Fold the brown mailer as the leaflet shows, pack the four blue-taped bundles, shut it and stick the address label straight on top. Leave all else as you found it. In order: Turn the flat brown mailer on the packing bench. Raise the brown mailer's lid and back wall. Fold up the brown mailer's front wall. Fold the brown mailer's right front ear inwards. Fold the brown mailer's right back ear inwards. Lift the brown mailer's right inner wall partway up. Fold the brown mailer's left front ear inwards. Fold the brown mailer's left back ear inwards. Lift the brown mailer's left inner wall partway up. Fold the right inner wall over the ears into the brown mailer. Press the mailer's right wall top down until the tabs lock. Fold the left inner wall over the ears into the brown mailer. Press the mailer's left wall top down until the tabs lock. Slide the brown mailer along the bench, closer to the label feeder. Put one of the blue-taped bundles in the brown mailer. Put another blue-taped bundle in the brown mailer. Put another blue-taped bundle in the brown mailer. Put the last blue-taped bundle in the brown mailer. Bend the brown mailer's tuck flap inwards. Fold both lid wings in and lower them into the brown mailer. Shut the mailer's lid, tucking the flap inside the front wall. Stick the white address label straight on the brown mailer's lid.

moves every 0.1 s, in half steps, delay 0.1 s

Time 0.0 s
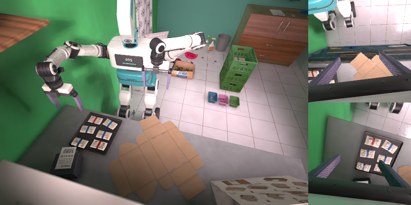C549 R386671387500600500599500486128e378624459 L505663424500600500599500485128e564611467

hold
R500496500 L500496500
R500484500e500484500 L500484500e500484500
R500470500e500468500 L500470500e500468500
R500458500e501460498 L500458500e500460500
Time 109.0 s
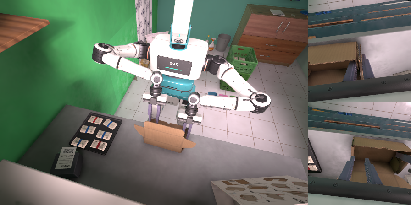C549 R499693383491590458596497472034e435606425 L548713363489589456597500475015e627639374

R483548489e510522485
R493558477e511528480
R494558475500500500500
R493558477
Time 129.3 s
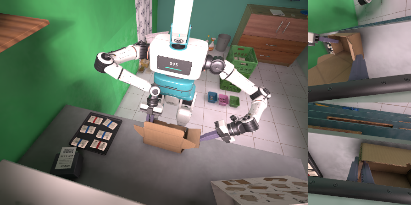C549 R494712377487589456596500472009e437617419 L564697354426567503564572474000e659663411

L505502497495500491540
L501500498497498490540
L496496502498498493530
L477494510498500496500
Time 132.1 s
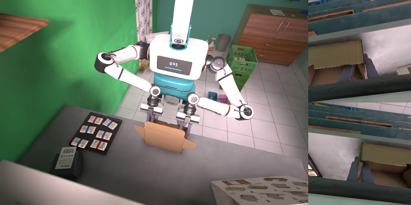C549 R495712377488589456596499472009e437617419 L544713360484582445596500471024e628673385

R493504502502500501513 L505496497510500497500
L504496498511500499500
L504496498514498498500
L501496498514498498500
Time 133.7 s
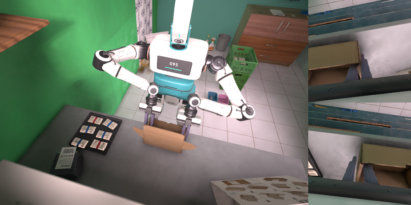C549 R494705377494591460596494473022e431613425 L545713360487589457596500471008e627670383

R506422492513496477478e464470548
R537448473513494477500 L500504500494500501500
R568476452513494477500 L499506502490500503500
R583490443513496477500 L500506503489500504500
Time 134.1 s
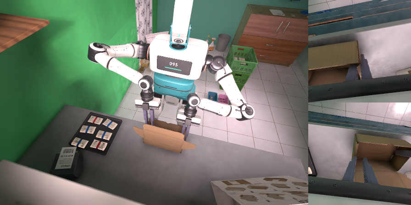C549 R501693371512595470595480476015e430611427 L545713360487587453596500471008e628671383

R584492442510496477500 L502506501489500504500
R585496447510496477500 L502506501489500504500
R589502455510496477500 L500506503490500503500
R591510462509496479500e554534458
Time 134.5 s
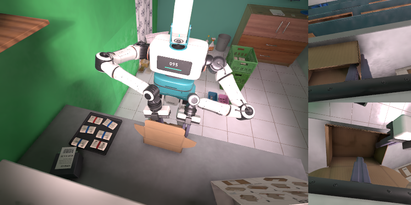C549 R521692359529593479591467476000e440619417 L546714361485583447596499472008e629672385

R594516468509496482500e558534462
R595518470509496482500e565538462 L500504500499500502500
R590518474508496483500
R554510484504498488500
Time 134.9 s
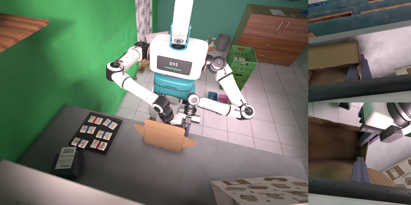C549 R541695353542590488587456476000e455627408 L546714361485583447596500472008e629672385

R518504494
hold
hold
hold
hold
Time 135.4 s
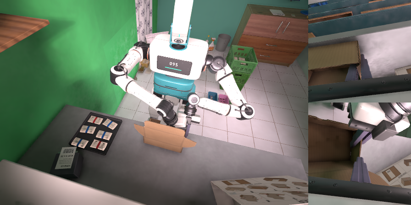C549 R543696352544589488586455476000e456628408 L546714361485583446596500472008e629672385

R498502499
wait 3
R495510496500502500500
R492520494500504500500
R495522496
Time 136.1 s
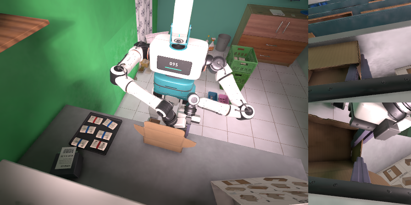C549 R542698351543589487586455475000e456629408 L546714361485583446596499472008e629672385

R498520499
R497524500
R496528502 L498502499493500502510
R495532503 L500500500492502504507
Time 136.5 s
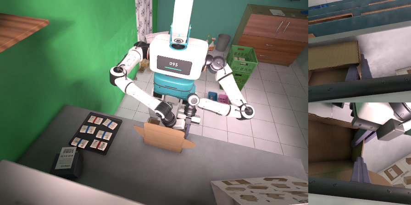C549 R542699351545588486585453475000e455630408 L546715361486585449596499472008e629672384

R496536505
R496536505
R496538505
L500502497
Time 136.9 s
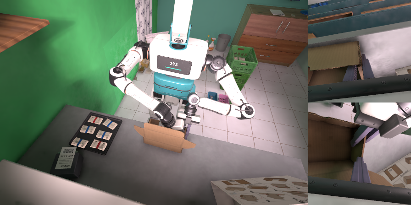C549 R542700351546588485584452475000e454631408 L545715361484583446596500471015e630672385

R496538505
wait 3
L501502496
L499504494
L501504493
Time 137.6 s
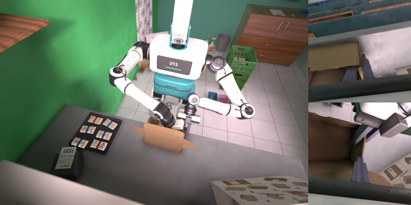C549 R542700351546587485584452475000e454632408 L545715361483582446596500471015e630673385

hold
hold
L501502496500498500496
hold
hold
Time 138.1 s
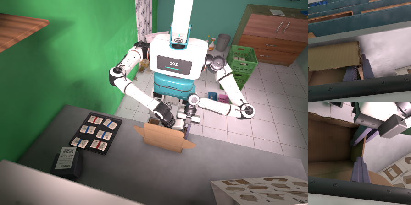C549 R542700351546587485584452475000e454632408 L545715361484582446596500472015e630673385

hold
hold
R496542505
R495546506
R495550506
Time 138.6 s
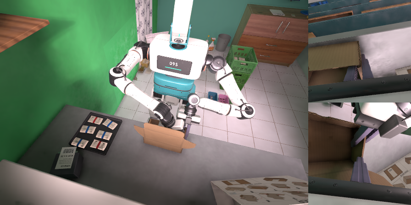C549 R542700351546587485584451475000e454632408 L545715361483582446596501471012e630673386

R493556505
R493560505
R492562507
R492564507
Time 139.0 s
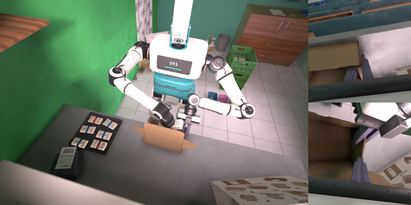C549 R542700351548587485583450475000e453632409 L545715361483582446596501471012e630672386

hold
hold
R493548505 L500502497500500497494
R495536506 L500502497500500497494
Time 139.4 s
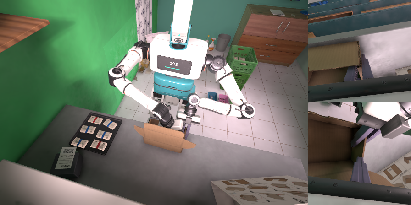C549 R542700351548586485583450475000e453633409 L545715361483582446596501471012e630673385

R496524505 L500502497501500498494
R499516504
R499514504
L500502497
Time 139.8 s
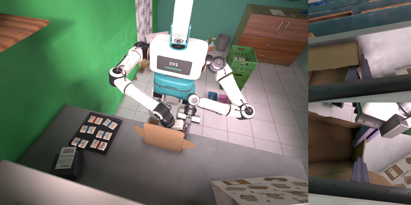C549 R542700351545588486584453474000e454632408 L546715360484582446596500471008e630673385

R502516504
hold
hold
hold
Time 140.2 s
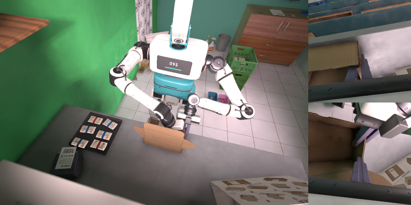C549 R541700351545588486585453474000e454631408 L546715360484582446596500471008e630673385

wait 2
R502522504
R499528504
R499534504
R499540504
R498546506
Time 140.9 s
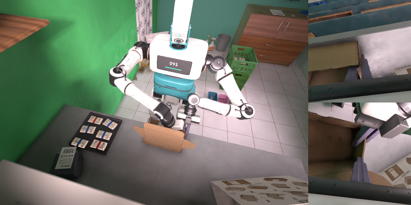C549 R542700351546588486584452475000e454632408 L546715360484582446596500471008e630673385

R496550505
R496556505
R495560506
R495562506
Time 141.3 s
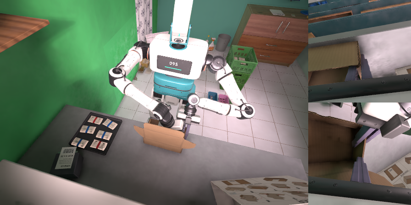C549 R542701351547587485583450475000e453633408 L546715360484582445596500471008e630673385

hold
hold
L500502497500500500503
hold
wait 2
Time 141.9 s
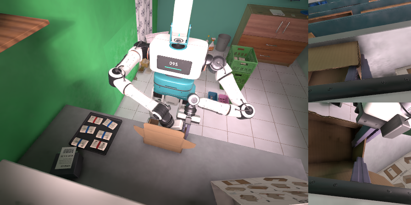C549 R542701351548586485583450475000e453633409 L546715360484582445596500471008e630673385

hold
hold
hold
hold
R496530505 L500504497503500500504
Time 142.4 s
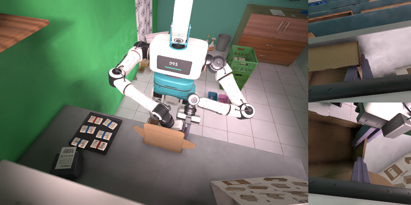C549 R542701351548587485583450475000e453634409 L545715361484582445596500471011e630673385

R499506504
R502482504 L501502496500500500500
R506462502
R504466501
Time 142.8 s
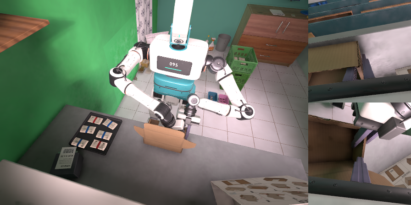C549 R542697351544589487585454474000e455630408 L545715360484583446596500471015e630673385

R500488500
L500502500
hold
hold
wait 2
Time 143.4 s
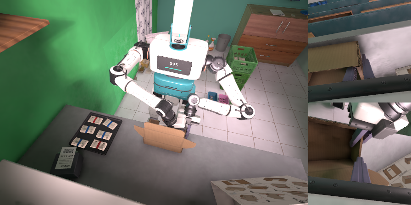C549 R542695351543589487585455475000e455629408 L545715360484583446596500471015e630673385

hold
L500500503
hold
L500502503
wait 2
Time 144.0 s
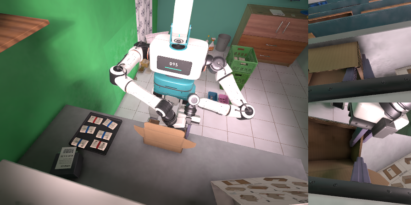C549 R542695351543589487585455475000e455629408 L546715361484583446596500471015e630673385

L500500500500500500492
R503500500500498500500
R504500501500496500500
R498500503502500501500
R461492520508518506500e474468513
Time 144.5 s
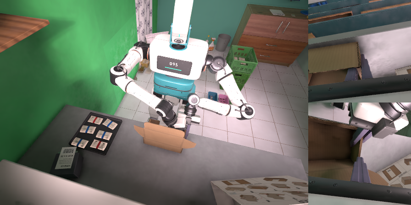C549 R542695352543589488586455475000e456629408 L546715361484583446596500471009e630673385

R423482539514536514500e455444525 L497500498
R407478546516544515500 L490500487
R406484548516546515500 L483500474
R402490547516544515500 L474500462
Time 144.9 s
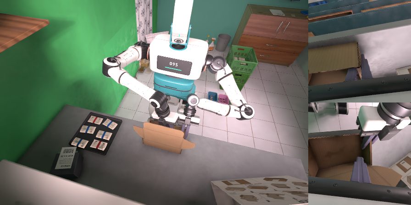C549 R524691361530595486577468445000e444617415 L543715358484583446596500471009e628673384

R403494545516540512500 L469500452
R401502544513538510500 L464500446
R401506541509538507500e445480551 L463500443500502500500
R401510541511538506500e445484553 L464502446
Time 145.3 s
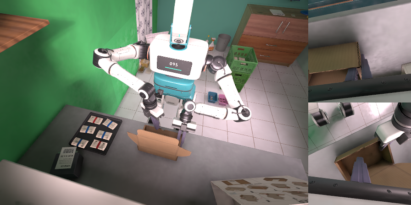C549 R502691370519597487559479422000e432612425 L536715346484583446596500470009e621672380

R401510541511536506540e447494555 L467502451
R399510540509536505540e450500557 L473502460
R401512539509536505540e454500558 L479502468499500502521
R402514530508534506540 L489502481
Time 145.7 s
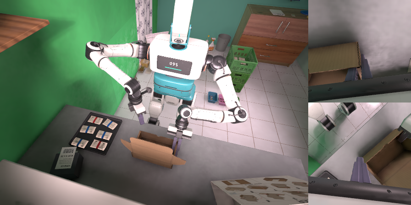C549 R480693379512599490535486407008e420611439 L530715337483582446595500470009e615671378

R403516520508532506540
R403520507509532505532
R403524494509532505500 L500492500504500498500
R402528481508530506500 L502448504522498495500
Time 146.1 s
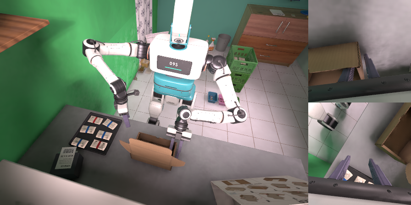C549 R458698381507600493511493401062e413615447 L529715336484583447595500470030e615670378

R403530471508528506500e500512497 L504404508540494491500e452448464
R404532467506528505500e503512490 L509392507548488497500e460432463
R405532466505528507500e504516485 L515404504545478508500e486418469
R405532466505528507500e506520479 L522416495539466518500e518418481
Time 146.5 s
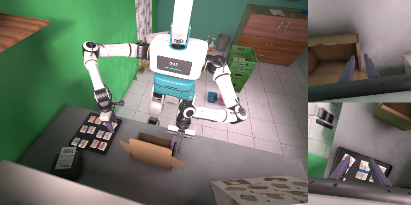C549 R437705375502600498489498401062e413618445 L531694337488596474598507481030e608656370

R411528468505526504500e509520476 L523432490535458523500e531440494
R444518481502516504500 L515462491522472517500
L504488498
R498500499499500502500
